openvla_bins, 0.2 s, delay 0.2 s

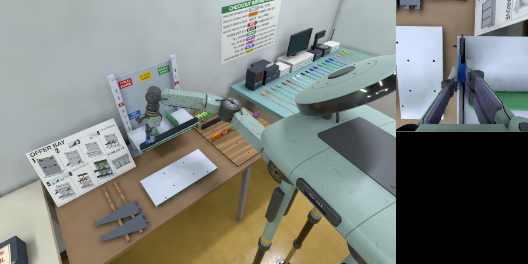R -246 32 1166, -16 83 53, -60 -51 62, 10. Base. Camera 983, -5 -75 -66

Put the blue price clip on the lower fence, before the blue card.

128 129 129 128 128 128 0 128 128 128
